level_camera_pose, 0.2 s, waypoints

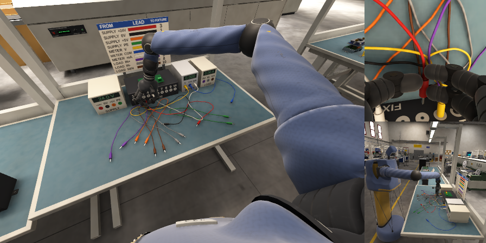R -226 587 675, -26 96 -6, -89 -26 -38, 2, tips 0 -15 159, 15 8 161, -15 12 161. Base. Head -15 48. Camera 641, 0 75 67, 100 0 0
R443647419474596494411474462002t500500500i500500500m500500500 B500500500 E500500

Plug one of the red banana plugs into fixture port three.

R443648419474596494411474462000t500519487i500484489m500483490
